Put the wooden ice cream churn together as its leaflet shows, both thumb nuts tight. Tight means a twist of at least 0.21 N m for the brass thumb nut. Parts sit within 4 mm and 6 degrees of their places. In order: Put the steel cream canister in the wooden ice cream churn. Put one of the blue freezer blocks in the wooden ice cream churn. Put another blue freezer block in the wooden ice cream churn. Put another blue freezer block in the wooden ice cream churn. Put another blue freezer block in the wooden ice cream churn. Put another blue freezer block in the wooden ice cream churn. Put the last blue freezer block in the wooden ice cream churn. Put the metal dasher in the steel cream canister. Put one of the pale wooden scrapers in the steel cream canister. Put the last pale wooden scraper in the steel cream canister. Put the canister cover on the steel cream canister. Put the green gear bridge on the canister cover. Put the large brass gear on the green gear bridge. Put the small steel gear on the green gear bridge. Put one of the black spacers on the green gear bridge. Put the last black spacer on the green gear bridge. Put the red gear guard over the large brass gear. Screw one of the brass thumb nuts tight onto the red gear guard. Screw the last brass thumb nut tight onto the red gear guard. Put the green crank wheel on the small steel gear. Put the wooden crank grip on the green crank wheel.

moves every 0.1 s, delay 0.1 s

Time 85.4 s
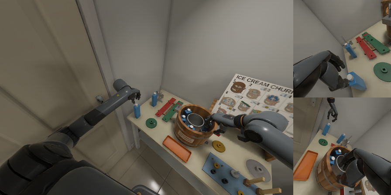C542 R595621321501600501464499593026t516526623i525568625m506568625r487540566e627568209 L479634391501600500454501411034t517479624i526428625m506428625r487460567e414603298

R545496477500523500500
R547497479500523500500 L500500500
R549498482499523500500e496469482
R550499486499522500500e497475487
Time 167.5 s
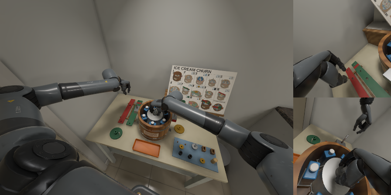C542 R516641366499600500421499561033t517521624i526571625m506571625r487542557e587578281 L461621402501600501463501407004t516468624i525439625m506456575r487460566e398556308

Rr500499505
Rm500501500r500499506
R500494500r500499505
R500485500r500499504
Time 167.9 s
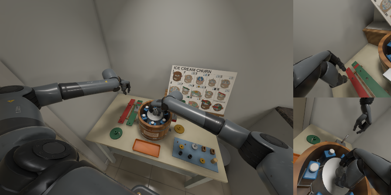C542 R516639366499600500421499561041t517518624i526575625m506575624r487540565e588578281 L461621402501600501463501407004t516468624i525439625m506456575r487460566e398556308

R501475499500501500500
R501467498500502500500r500500501
R506467492500503499500
R513473482500504500500
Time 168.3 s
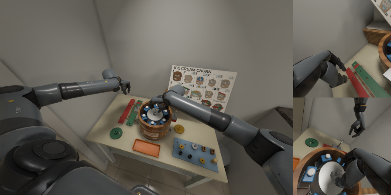C542 R517627365500600501423499564041t517518624i526575625m506575625r487540566e592573280 L461621402501600501463501407004t516468624i525439625m506456575r487460566e398556308

R524480470500506500500
R534487461500508500500
R541492457499509500500e543496458
R545497458499509500500e539494455
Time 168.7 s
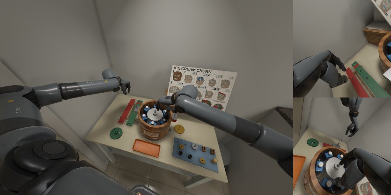C542 R531620349500600501431499572041t517518624i526575625m506575625r487540567e609572266 L461621402501600501463501407004t516468624i525439625m506456575r487460566e398556308

R549500464499509500500e535491452
R553501471499509500500
R557501478499509500500
R559501484499509500500
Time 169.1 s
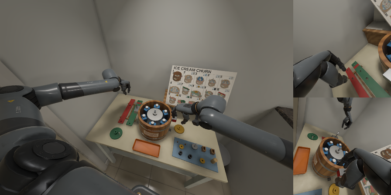C542 R554620336500600501442499581041t517518624i526575625m506575625r487540567e623568245 L461621402501600501463501407004t516468624i525439625m506456575r487460566e398556308

R557501489499508499500
R551500493499507499500
R539501496499506500500
R524503499
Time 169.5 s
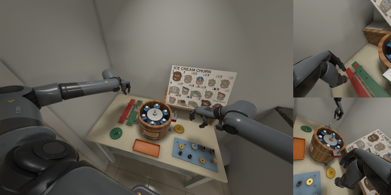C542 R576621333500600501451500587041t517518624i526575625m506575625r487540567e627562232 L461621402501600501463501407004t516468624i525439625m506456575r487460566e398556308

R512503500
R504502500500501499500
hold
hold
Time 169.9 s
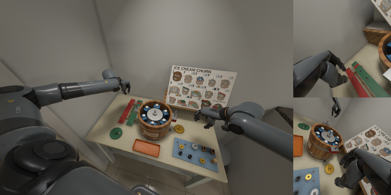C542 R579622333501600500452500588041t517518624i526575625m506575625r487540567e628562231 L461621402501600501463501407004t516468624i525439625m506456575r487460566e398556308

hold
hold
B502500499
B510500492
B524500479
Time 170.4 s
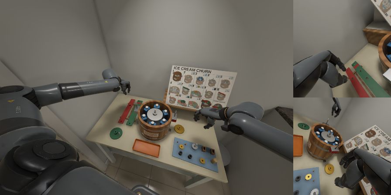C542 R579621333501600501452500588041t517518624i526575625m506575625r487540567e628562232 L462621402501600501463501407004t516468624i525439625m506456575r487460566e399556310

R503502502 L503502503 B538499467
B546498460
B546498461
B539499469
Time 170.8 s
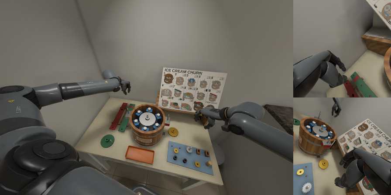C542 R579622332501600500452500588041t517518624i526575625m506575625r487540567e629561230 L462621402502600501463501407004t516468624i525439625m506456575r487460566e400556311

R498497496 B526499482
R495495495 L495496494 B511500493
hold
hold
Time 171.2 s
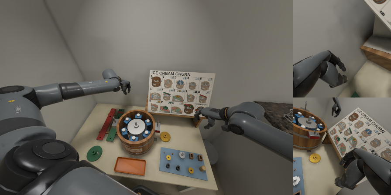C542 R579622332500600500452500588041t517518624i526575625m506575625r487540567e627561230 L461621402501600500463501407004t516468624i525439625m506456575r487460566e397556307

hold
hold
hold
hold
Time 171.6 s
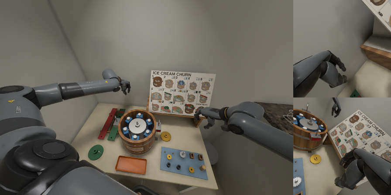C542 R579622333501600500452500588041t517518624i526575625m506575625r487540567e627561231 L461621402501600501463501407004t516468624i525439625m506456575r487460566e398556308

hold
hold
hold
hold
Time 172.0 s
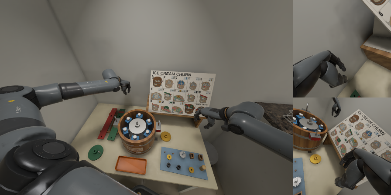C542 R579621333501600500452500588041t517518624i526575625m506575625r487540567e628562231 L462621402501600501463501407004t516468624i525439625m506456575r487460566e398556308

Lt500506501i501492502m500500505
Lt500520502i502477503m500497523
Lt500535501i503463500m500474543
Lt501536498i504464496m500442543
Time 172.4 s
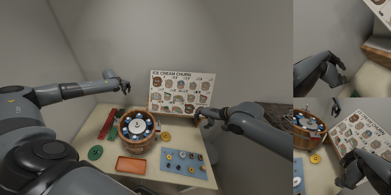C542 R579621333501600500452500588041t517518624i526575625m506575625r487540567e628562231 L461621402501600501463501407022t516479625i526425628m506456589r487460566e398556308

Lt501528496i502476496m500441527
Lm500465507
Lt500507498m500484499
Li500499500
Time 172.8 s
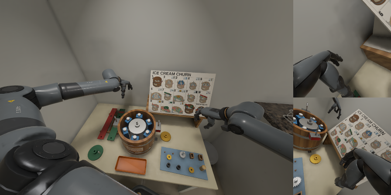C542 R579621333501600500452500588041t517518624i526575625m506575625r487540567e628562231 L461621402501600501463501407096t517512622i529394623m506398625r487460566e398556308

Lm500495500
L499500498500501500500t500497501i499507501m500505500
L495500493500505500500t500492502i499512502m500512501
L489500488500510500500t500489502i499512501m500513501
